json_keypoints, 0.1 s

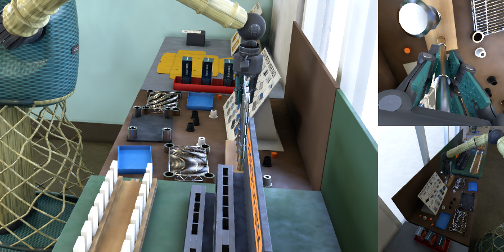R 900 -274 208, -1 0 -100, -95 32 1, 15. Base. Camera 1044 -1877 753, -18 91 -38, 98 21 5
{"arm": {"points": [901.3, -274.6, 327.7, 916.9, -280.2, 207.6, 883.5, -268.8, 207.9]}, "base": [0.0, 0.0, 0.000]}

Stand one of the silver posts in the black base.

{"arm": {"points": [901.2, -274.0, 332.3, 909.8, -277.2, 212.2, 890.7, -270.7, 212.4]}, "base": [0.1, 0.0, 0.000]}
